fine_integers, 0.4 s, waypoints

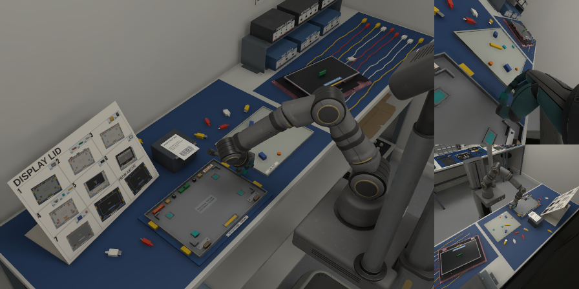R 426 102 48, 1 0 -100, 0 -100 0, 7, tips 15 25 91, 15 51 92, 6 38 53. Base. Camera -199 975 1169, 48 -56 -68, -76 -65 0
42620,10238,4779,31377,-7,116,673,1452,2494,9064,1495,5102,9200,560,3753,5337,0,0,0

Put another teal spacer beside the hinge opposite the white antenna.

39803,15587,3300,31430,-418,32,0,1468,3085,8831,1596,4527,8938,561,3762,5339,3,-41,0
